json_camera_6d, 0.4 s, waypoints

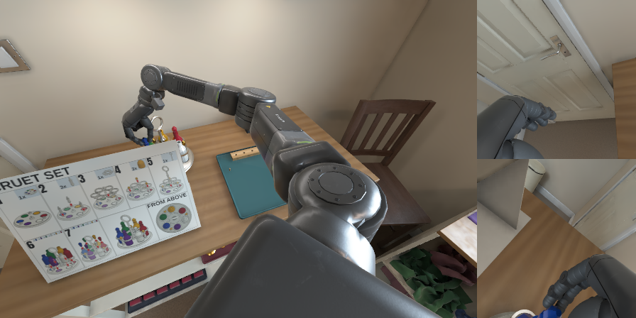R -331 -67 638, -2 68 73, -92 27 -28, 13, tips 16 31 125, 24 58 126, 6 60 126, -10 42 56, -22 42 51. L -581 32 150, -2 68 73, 81 44 -39, 96, tips 15 12 123, 21 -106 124, 4 -106 125, -13 -107 122, -28 -104 102. Base. Head -54 46. Camera 603, 2 -68 -73
{"right": {"position": [-0.331, -0.067, 0.638], "rotation": [0.385, 0.680, -0.624, -0.922, 0.267, -0.279], "gripper": 0.013, "thumb": [0.016, 0.031, 0.125], "index": [0.024, 0.058, 0.126], "middle": [0.006, 0.060, 0.126], "ring": [-0.010, 0.042, 0.056], "little": [-0.022, 0.042, 0.051]}, "left": {"position": [-0.581, 0.032, 0.150], "rotation": [0.587, -0.584, 0.560, 0.809, 0.441, -0.388], "gripper": 0.096, "thumb": [0.015, 0.012, 0.123], "index": [0.021, -0.106, 0.124], "middle": [0.004, -0.106, 0.125], "ring": [-0.013, -0.107, 0.122], "little": [-0.028, -0.104, 0.102]}, "base": [0.000, 0.000, 0.000], "head": [-0.943, 0.807]}

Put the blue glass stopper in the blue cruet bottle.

{"right": {"position": [-0.336, -0.070, 0.641], "rotation": [0.386, 0.684, -0.619, -0.922, 0.269, -0.278], "gripper": 0.000, "thumb": [0.017, 0.043, 0.121], "index": [0.023, 0.053, 0.124], "middle": [0.006, 0.054, 0.124], "ring": [-0.011, 0.043, 0.056], "little": [-0.022, 0.042, 0.051]}, "left": {"position": [-0.580, 0.032, 0.149], "rotation": [0.587, -0.585, 0.559, 0.809, 0.441, -0.388], "gripper": 0.096, "thumb": [0.015, 0.012, 0.123], "index": [0.021, -0.106, 0.124], "middle": [0.004, -0.106, 0.125], "ring": [-0.013, -0.107, 0.122], "little": [-0.028, -0.104, 0.102]}, "base": [0.000, 0.000, 0.000], "head": [-0.943, 0.807]}
